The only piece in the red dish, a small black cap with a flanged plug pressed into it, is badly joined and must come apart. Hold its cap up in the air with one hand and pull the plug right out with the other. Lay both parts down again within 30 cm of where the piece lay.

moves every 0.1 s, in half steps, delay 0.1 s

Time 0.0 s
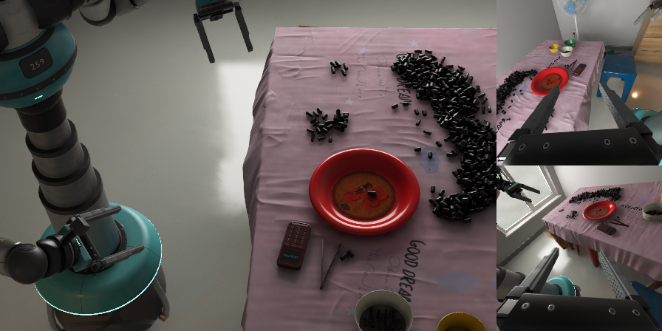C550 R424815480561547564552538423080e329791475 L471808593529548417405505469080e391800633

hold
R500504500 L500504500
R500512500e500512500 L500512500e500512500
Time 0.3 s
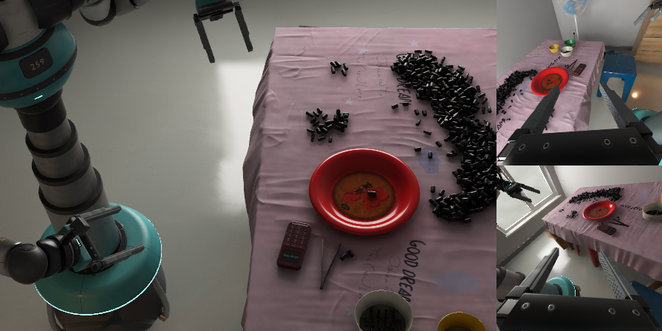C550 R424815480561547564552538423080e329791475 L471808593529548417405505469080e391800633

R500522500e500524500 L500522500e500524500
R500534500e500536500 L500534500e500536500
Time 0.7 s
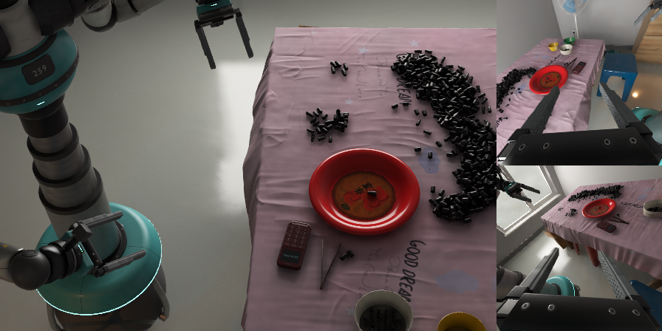C550 R424821480561547564552538423080e329796475 L471814593529548417405505469080e391804633

R500554500e501546501 L500554500e497544497
R500548500e501544501 L500548500e499542499
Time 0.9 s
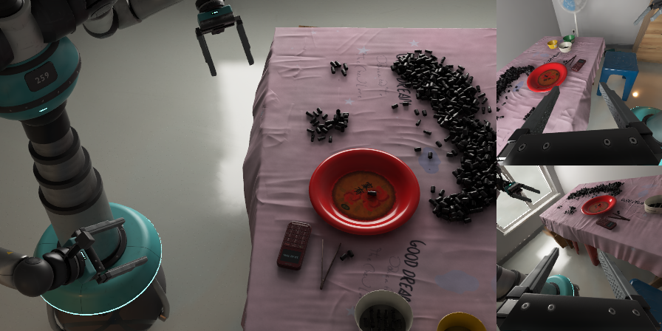C550 R424828480560547564552538423080e329803475 L471821593529548417405504469080e390812633

R500542500e500542500 L500542500e500542500
R500540500e500542500 L500540500e500542500
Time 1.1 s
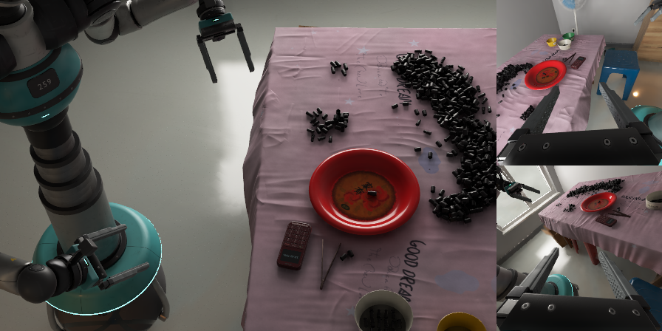C550 R424832480561547564552538423080e329805475 L471825593529548417405504469080e390814633

R500538500e499540499 L500538500e501542501
R500540500e499540499 L500540500e501542501
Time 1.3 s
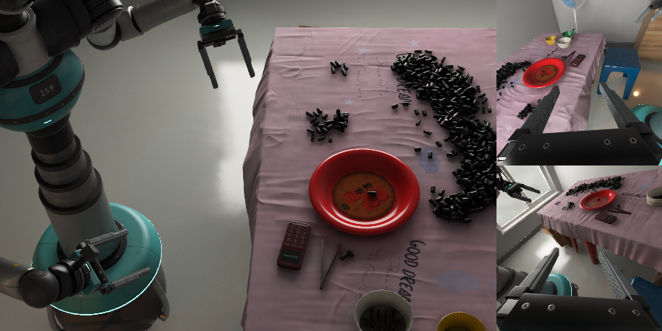C550 R424836480561547564552538423080e329810475 L471829593529548417405504469080e390818633

R500542500e500542500 L500542500e500542500
R500542500e501542501 L500542500e500542500
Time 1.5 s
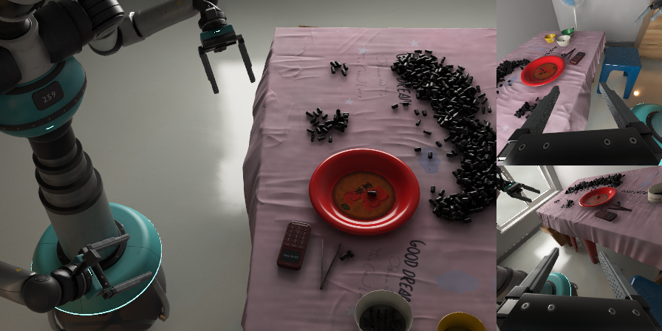C550 R424841480560547564552538423080e329814475 L471834593529548417405505469080e390823633

R500542500e500542500 L500542500e500542500
R500540500e500542500 L500540500e500542500
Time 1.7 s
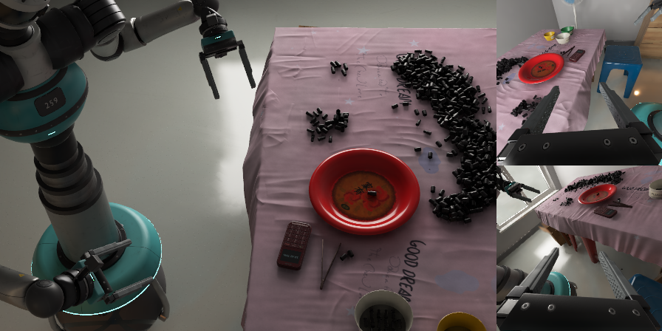C550 R424845480561547564552538423080e329819475 L471838593529548417405505469080e390828633

R500540500e500542500 L500542500e500542500
R500542500e500542500 L500542500e500542500
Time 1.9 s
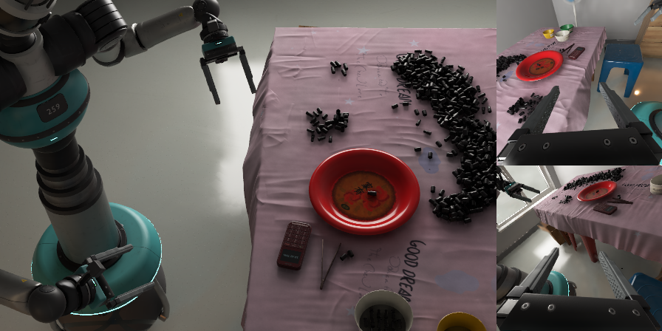C550 R424851480561547564552538423080e329826475 L471844593529548417405505469080e390834633

R500542500e500542500 L500542500e500542500
R500540500e500540500 L500540500e500540500
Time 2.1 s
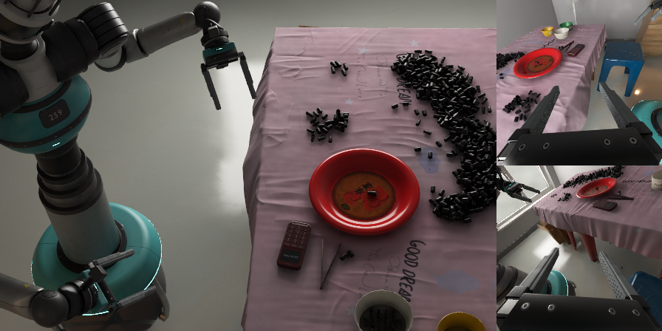C550 R424854480561547564552538423080e329828475 L471848593529548417405505469080e390837633

R500538500e500538500 L500538500e501538501
R500532500e500536497 L500530500e501536504
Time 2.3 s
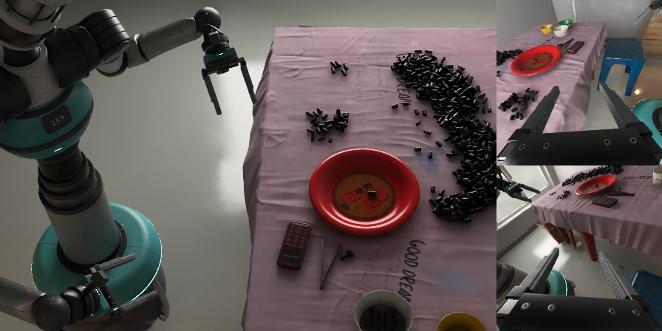C550 R424859480561547564552538423080e329833475 L471852593529548417405505469080e390841633

R500520500e499530496 L500520500e503530506
hold
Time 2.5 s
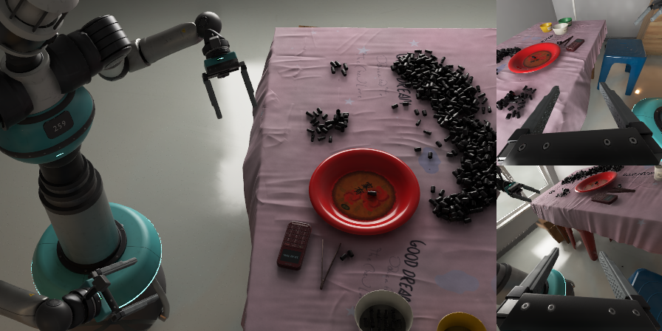C550 R424862480560547564552538423080e329837475 L471855593529548417405505469080e390845633

hold
hold
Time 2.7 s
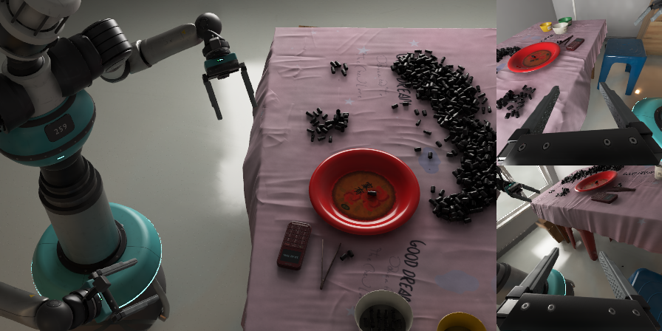C550 R424862480561547564552538423080e329839474 L471855593529548417405505469080e391847634

hold
hold
L517496486500500500470
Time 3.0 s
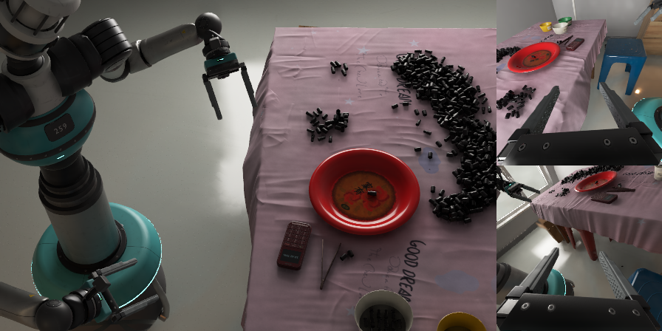C550 R424862480561547564552538423080e329838474 L471855593529548417405505469080e391847634

L538488470
L561482454
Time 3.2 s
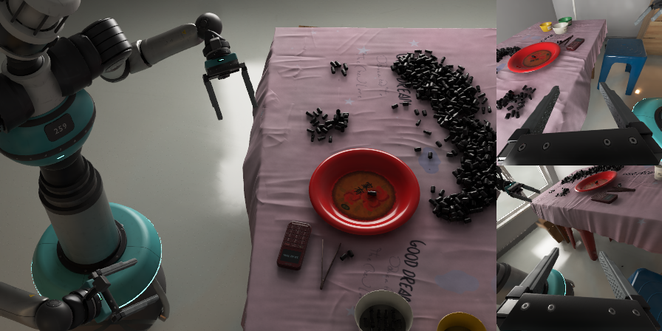C550 R424862480561547564552538423080e329838475 L472855592529548417405504469080e392847634

L575478443
L584474438
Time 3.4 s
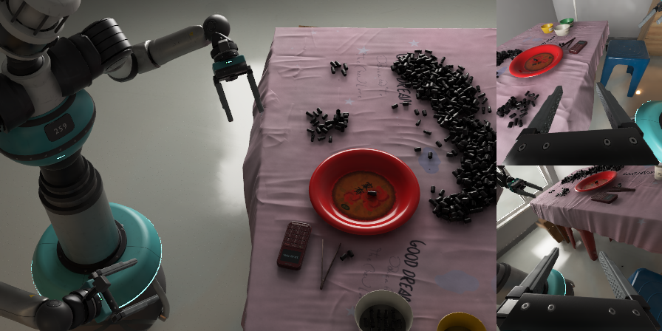C550 R424862480561547564552538423080e329838475 L481852586529548417405504470058e403848634

L584474438
L584476438
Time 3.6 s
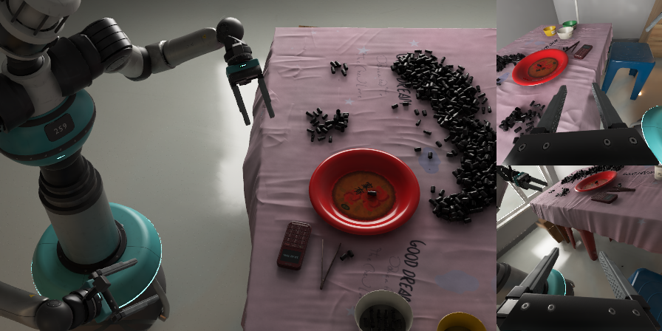C550 R424862480561547564552538423080e329838475 L487850580529548417405504470050e409847634

L584476438e593488479
L585478439e591484475
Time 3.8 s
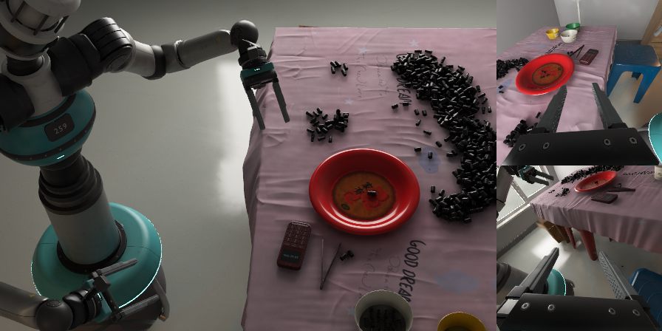C550 R424862480561547564552538423080e329838475 L496848574528548417405504470050e419846633

L587480440500498500500e590476473
L587482440503496503500e586466472
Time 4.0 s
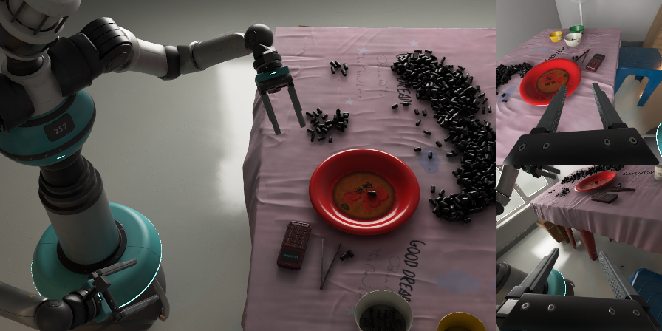C550 R424862480561547564552538423080e329839475 L508845565528548417405504470050e434842629

L588484439505490506500e586458469
L591492442512480516500e586446469
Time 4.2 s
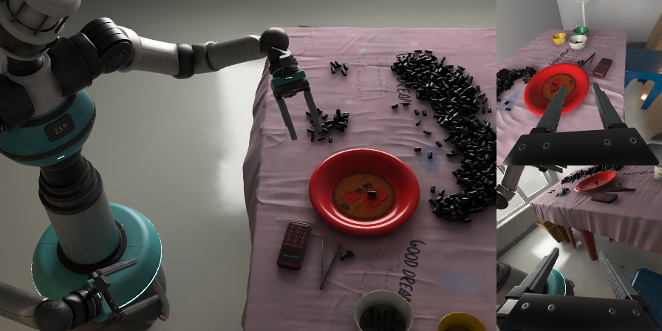C550 R424862480561547564552538423080e329838475 L515843560528549417405503469050e439840627

L589498446519470526500e587434465
L583504457520462528500e578434460
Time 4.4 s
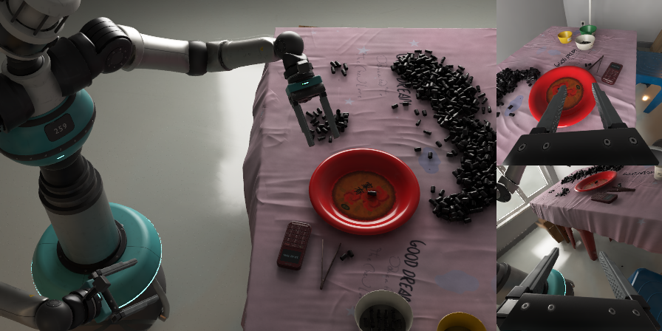C550 R424862480561547564552538423080e329838475 L525843553530553421407500464050e448835624

L575512466520458528500e565444450
L566520474520456528500e554458435
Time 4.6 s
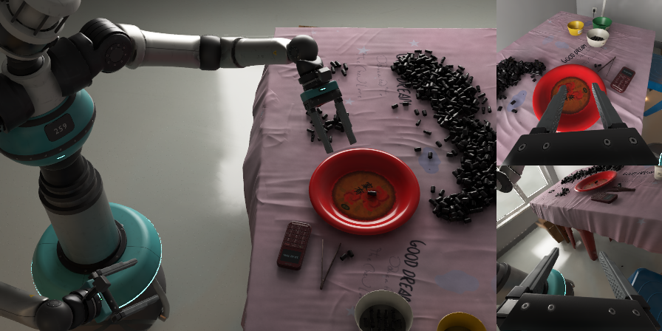C550 R424862480561547564552538423080e329838475 L534843548534563430413493452050e457827619

L560526479522452526500e546468421
L550536483522450523500e538478415
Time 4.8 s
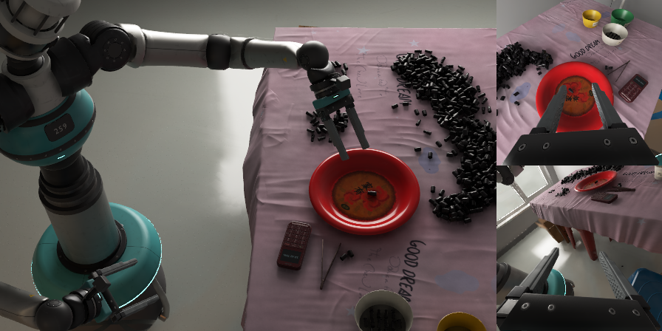C550 R424862480561547564551538423080e329838475 L541845545537572441422489438050e463822613

L543544487523448522500e528482410
L534552493521448519500
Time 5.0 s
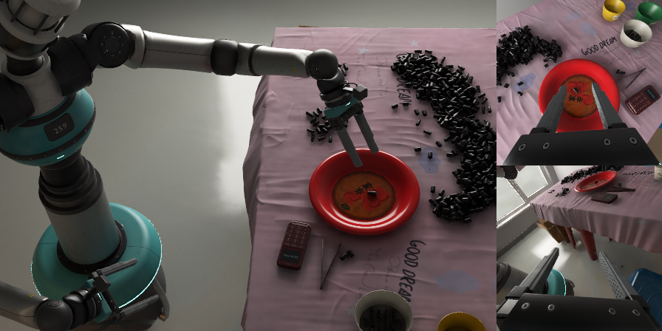C550 R424862480561547564552538423080e329838475 L547848543540580454436489424050e467819604

L524554497519448515500
L517558501519454512500
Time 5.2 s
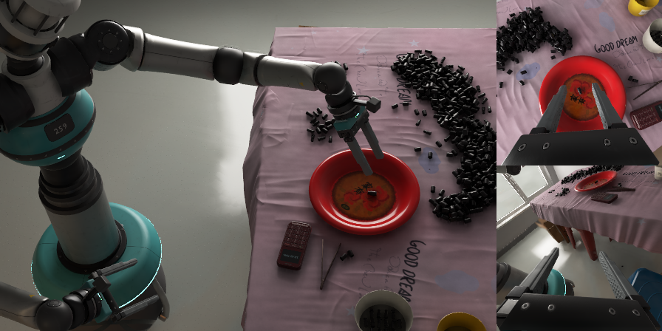C550 R424862480561547564552538423080e329838475 L551853542541586469452491413050e470818594

L511556500515462508500
L508548500510476505500
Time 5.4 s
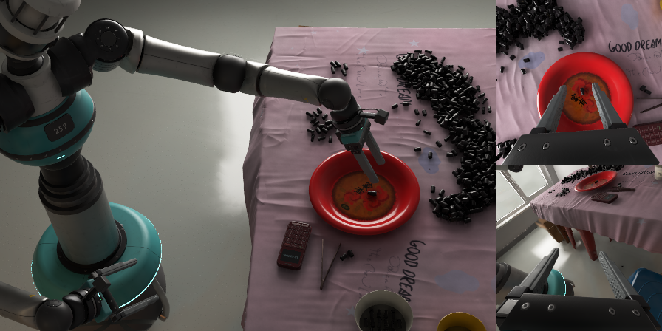C550 R424862480561547564552538423080e329838475 L553861542541590485472497404050e471816583

L506538500
L504526499e500496494
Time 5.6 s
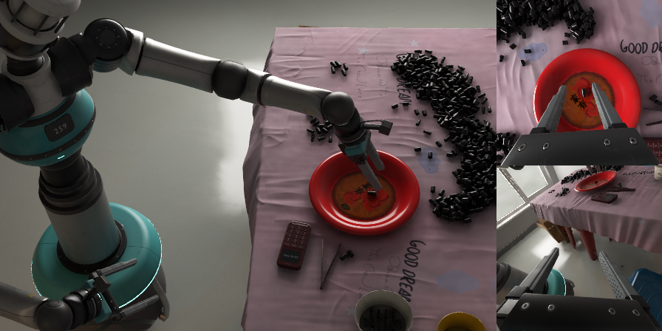C550 R424862480561547564552538423080e329838475 L554865542541591491479499402050e471815581

L503514500e501496504
Le500498503
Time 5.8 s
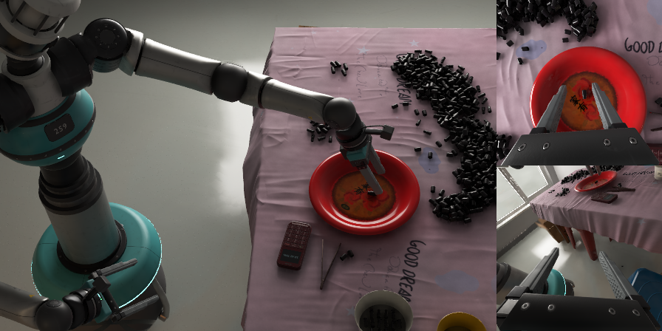C550 R424862480561547564552538423080e329838475 L554868542541591491479500402050e471815580

hold
hold
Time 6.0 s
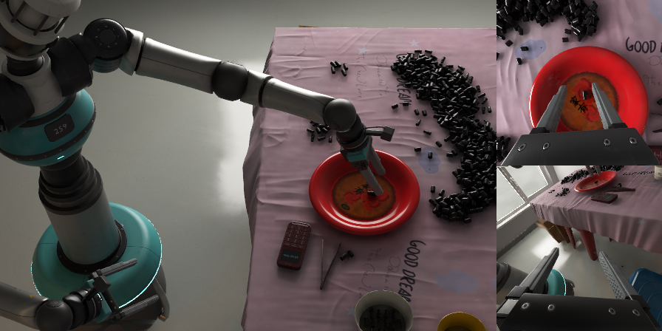C550 R424862480561547564552538423080e329839475 L555868542541591491479500402050e471815580

hold
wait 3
L495504491501500499480
